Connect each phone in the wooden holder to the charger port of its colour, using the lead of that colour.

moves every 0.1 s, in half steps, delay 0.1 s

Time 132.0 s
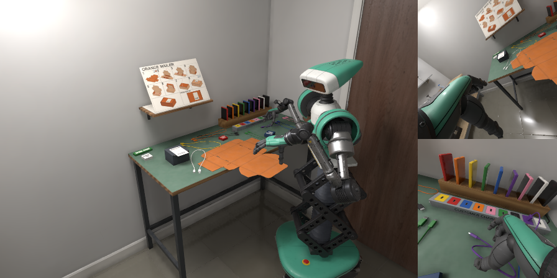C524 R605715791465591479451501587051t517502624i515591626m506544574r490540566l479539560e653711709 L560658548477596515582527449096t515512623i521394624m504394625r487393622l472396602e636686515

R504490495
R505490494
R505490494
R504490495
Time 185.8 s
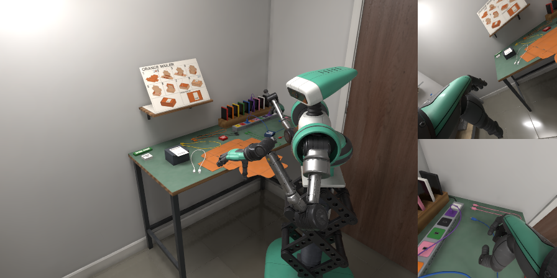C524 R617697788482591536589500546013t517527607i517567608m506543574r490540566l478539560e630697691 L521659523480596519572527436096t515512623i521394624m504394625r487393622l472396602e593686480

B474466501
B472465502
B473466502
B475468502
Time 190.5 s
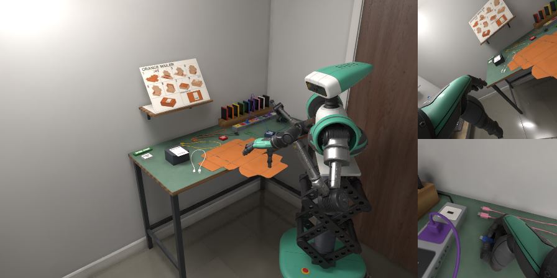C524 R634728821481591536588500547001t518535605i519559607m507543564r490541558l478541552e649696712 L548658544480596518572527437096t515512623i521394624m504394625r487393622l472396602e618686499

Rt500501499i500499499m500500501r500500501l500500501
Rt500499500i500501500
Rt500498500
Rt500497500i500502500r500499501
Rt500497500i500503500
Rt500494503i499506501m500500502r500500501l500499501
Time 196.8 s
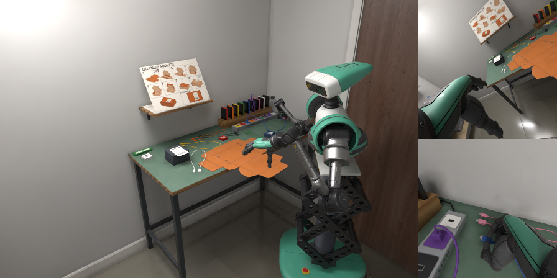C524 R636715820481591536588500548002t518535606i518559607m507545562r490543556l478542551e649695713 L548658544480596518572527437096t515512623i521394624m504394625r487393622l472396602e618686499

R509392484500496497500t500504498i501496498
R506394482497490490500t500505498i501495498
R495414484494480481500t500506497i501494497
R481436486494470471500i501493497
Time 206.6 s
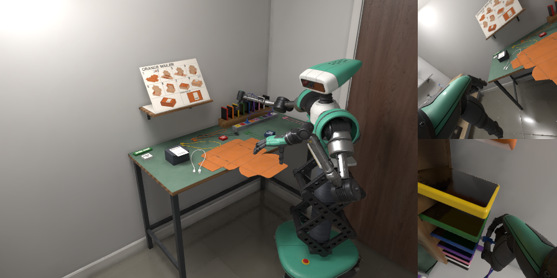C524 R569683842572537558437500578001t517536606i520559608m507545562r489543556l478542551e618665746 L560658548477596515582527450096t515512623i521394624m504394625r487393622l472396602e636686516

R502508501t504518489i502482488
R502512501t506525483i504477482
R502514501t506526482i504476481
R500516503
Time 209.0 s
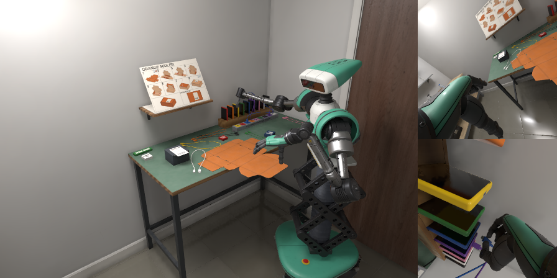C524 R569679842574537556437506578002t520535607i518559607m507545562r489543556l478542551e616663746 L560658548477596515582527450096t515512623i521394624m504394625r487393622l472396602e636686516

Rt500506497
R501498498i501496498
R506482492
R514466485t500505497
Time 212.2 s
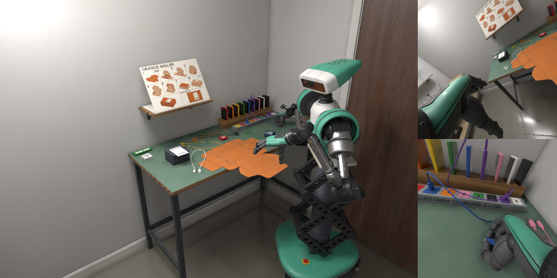C524 R623727799461591488471500596002t518536606i518559608m507545563r490543557l478542551e646713704 L560658548477596515582527450096t515512623i521394624m504394625r487393622l472396602e636686516

Rt501508496i502492496m500500499
Rt501509496i502491496
Rt501510495i502490495
hold
R500500500500500500500
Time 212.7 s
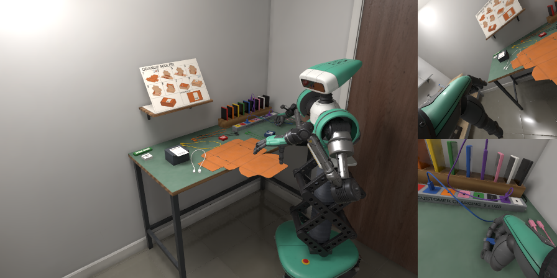C524 R623727799461591488471500596001t518536606i519559608m507545562r490543556l478542551e646713704 L560658548477596515582527450096t515512623i521394624m504394625r487393622l472396602e636686516

hold
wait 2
R500500500
hold
hold
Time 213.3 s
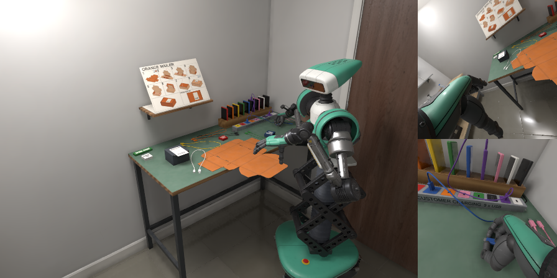C524 R623727799461591488471500596001t518536606i519559608m507545562r490543556l478542551e646713704 L560658548477596515582527450096t515512623i521394624m504394625r487393622l472396602e636686516

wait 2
Rt501508496i501492496m500499501r500499501
Rt500502499i500498498m500499505r500498503l501498503
Rt500495500i499504499m500497508r500499505l501498506
Rt500493501i499506500m500499508r500498508l501498507
Rt500492501i499506500m500500507
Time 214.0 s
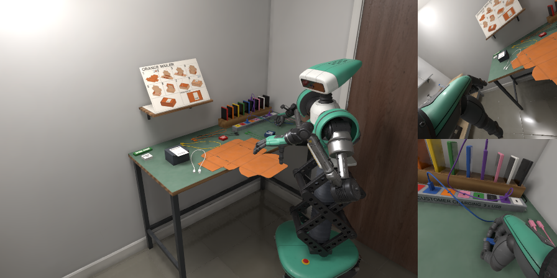C524 R623727799461591488471500596005t518532606i518562607m507543570r490541561l479540556e646713704 L560658548477596515582527450096t515512623i521394624m504394625r487393622l472396602e636686516

Rt499496501r500499504l500499503
Rt500499500i500501500r500500502
hold
R502500501
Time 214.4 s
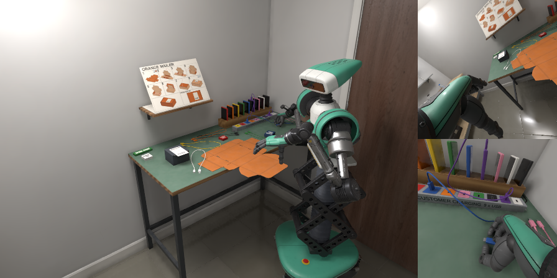C524 R623727799461591488471500596011t518529607i518566608m507544574r490540566l479539559e646713704 L560658548477596515582527450096t515512623i521394624m504394625r487393622l472396602e636686516

R503504502
R508504503
R515502504
R515502504t499500500
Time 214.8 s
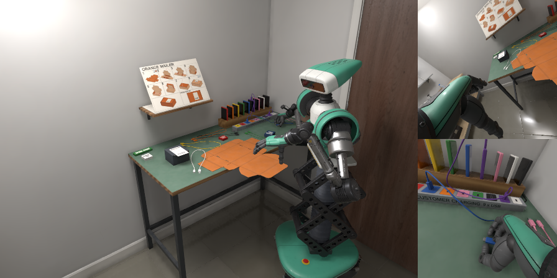C524 R625727800461591488471500596011t518529606i518566608m507544574r490540566l479539559e647713705 L560658548477596515582527450096t515512623i521394624m504394625r487393622l472396602e636686516

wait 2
Rt498500500
hold
Ri499499500
hold
R500504500
hold
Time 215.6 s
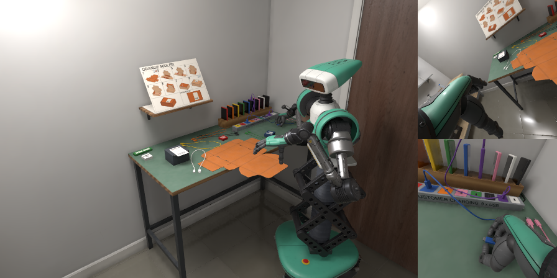C524 R626727800461591488471500596010t518529606i517565608m507544574r490540566l479539559e647713705 L560658548477596515582527450096t515512623i521394624m504394625r487393622l472396602e636686516

hold
Rt498499501
R500504500498500499500t499501500i500499500
Rt500503499i501497499m500500499r500500499l500500499
Rt500506498i501494498m500500497r500500497l501500497
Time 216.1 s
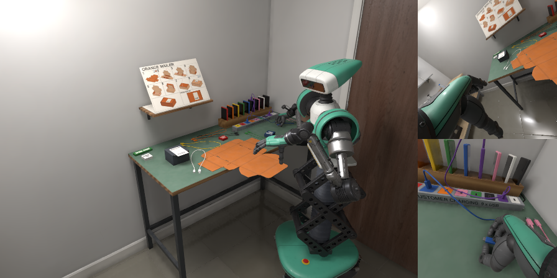C524 R626727800461591488471500596010t518529606i518565608m507544574r490540566l479539559e647713705 L560658548477596515582527450096t515512623i521394624m504394625r487393622l472396602e636686516

Rt500507497i501493497
R500504500t500506498m500500497r500500497l501501497
Rt500504499i500497499m500500497r500500497l501501497
Rt500503500m500500497
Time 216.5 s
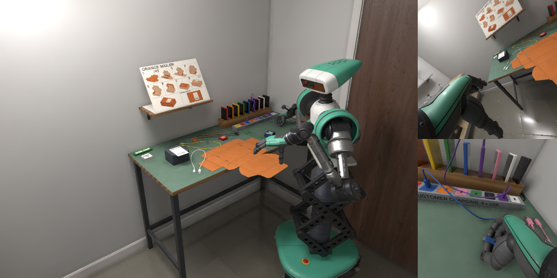C524 R626728800461591488471500596002t518534604i518560605m507544570r490540562l479539556e647713705 L560658548477596515582527450096t515512623i521394624m504394625r487393622l472396602e636686516

Rt500504499i500496499m500500497r500500497l500500498
Rm500500497r500501497l500500498
Rt500505499i501495499m500500497l500500498
Rm500500497r500501498l500501498
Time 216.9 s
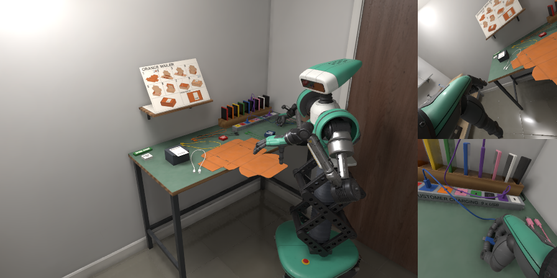C524 R626728800461591488471500596002t518535605i518560606m507544566r490541559l479540553e647713705 L560658548477596515582527450096t515512623i521394624m504394625r487393622l472396602e636686516

Rt500503499i500497499m500500499r500500499l500500499
Rt500500499i500500499m500500502r500499501l500500501
Rt500499500i500501500
Rt500498500i500502500
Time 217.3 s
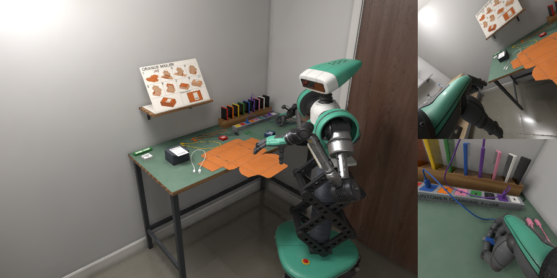C524 R626728800461591488471500596002t518535604i518560606m507544566r490540558l478540553e647713705 L560658548477596515582527450096t515512623i521394624m504394625r487393622l472396602e636686516

Rt500497501i500503500
Rt500497501i499503500
Rt500497501i499503501
Rt500497501
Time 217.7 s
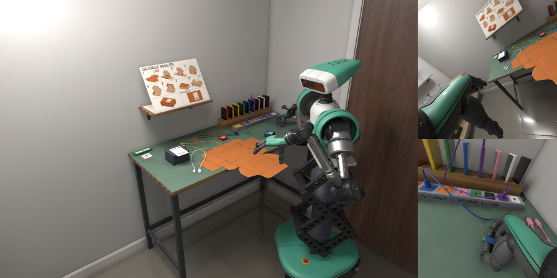C524 R626728800461591488471500596005t518533604i518562605m507544567r490540559l478540553e647713705 L560658548477596515582527450096t515512623i521394624m504394625r487393622l472396602e636686516

R500502500t500497501i500502501
R502504501
R506504502t499498501i499503501
R509504504t499498501
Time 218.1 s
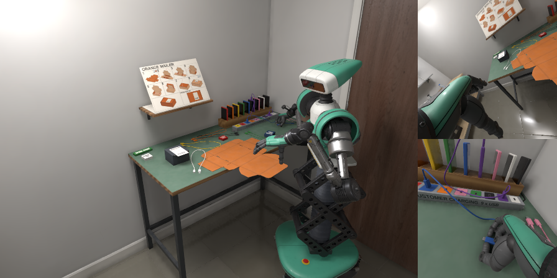C524 R626728800461591488471500596007t519531605i518563606m507544567r490540559l478540553e648712705 L560658548477596515582527450096t515512623i521394624m504394625r487393622l472396602e636686516

R509504504
R506504502
Rt498499500
hold
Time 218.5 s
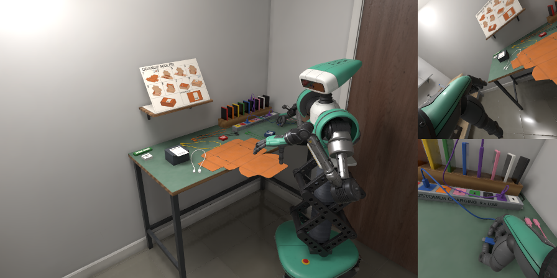C524 R627728801461591488471500596009t519530605i518564606m507544567r490540559l478540553e648712706 L560658548477596515582527450096t515512623i521394624m504394625r487393622l472396602e636686516

hold
R503506500t499498502i500502502m499500507r500500507l501499506
R503508500t500501501i500499501m499500506r500500506
Rt500504500i501496500m500500502r500501502l500500502
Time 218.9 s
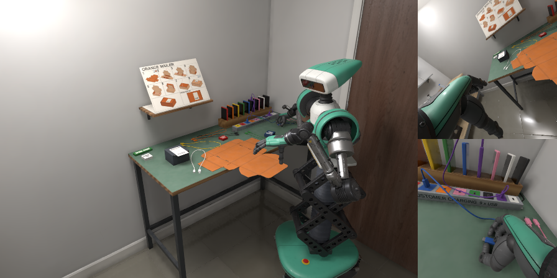C524 R627728801461591488471500596008t518530605i518564607m506543572r490540564l479539558e648712705 L560658548477596515582527450096t515512623i521394624m504394625r487393622l472396602e636686516

Rt500506499i501495499m500500497r500500497l500500497
Ri501494498r500500497l501500497
Rt499505499m500500497r500500497l501501498
Rt499504499i500496499m500500497r500500497l501501498
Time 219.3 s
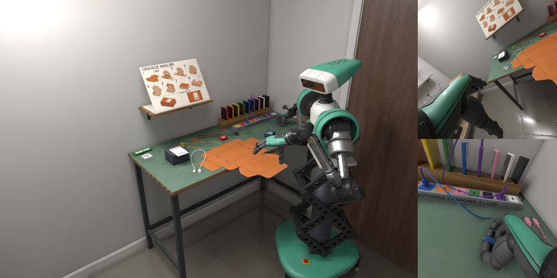C524 R627728801461591488471500596002t519534604i519560605m506543569r490540561l479539555e648712705 L560658548477596515582527450096t515512623i521394624m504394625r487393622l472396602e636686516

Rt499504499m500500497
Rt499505499m500500497r500501497l500500498
Ri500496500m500500497l500500498
hold
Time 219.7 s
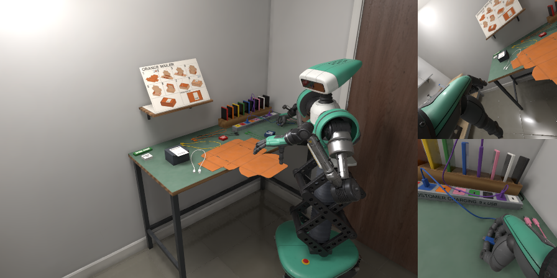C524 R627728800461591488471500596001t519535605i518560606m506544565r491541558l479540553e648712705 L560658548477596515582527450096t515512623i521394624m504394625r487393622l472396602e636686516

Ri501495499m500501498r499501498l500501499
R499508502t500506498
hold
Rr500502499l500501499
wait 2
R500492500t499508497i500494498
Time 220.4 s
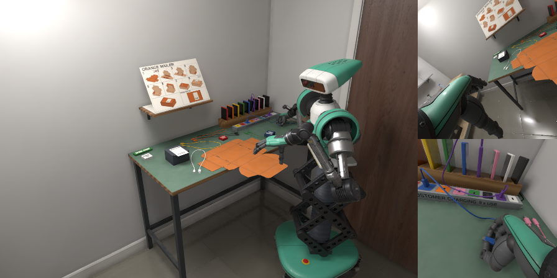C524 R628728801461591488471500596002t519535605i519559606m506545563r490543556l478542551e648712705 L560658548477596515582527450096t515512623i521394624m504394625r487393622l472396602e636686516

R501474498t499509496i501493497
R504440495t500507497i501494498
R507414490t500505498i501496499
R507394488501498498500t500504499
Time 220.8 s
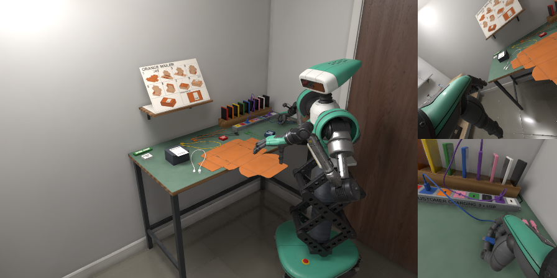C524 R628720800461591488471500596001t518535606i518559607m506545563r490543556l478542551e649711709 L560658549477596515582527450096t515512623i521394624m504394625r487393622l472396602e636686516

R500390487502496494500t500505498
R475400496506490485500t500506497i500495497
R450418507510482473500t501507497i501494497
R426434519516476462500t501506497
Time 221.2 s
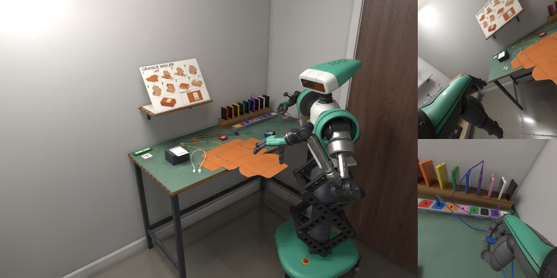C524 R626698798469595490466499594001t518535606i518559607m506545563r490543556l478542551e651707720 L560658548477596515582527450096t515512623i521394624m504394625r487393622l472396602e636686516

R412446524519474454500t500504498i500497498
R412452521524478451500i500496498
R418456519527480450500t500505497
R427458517529484452500t500506497i501494498
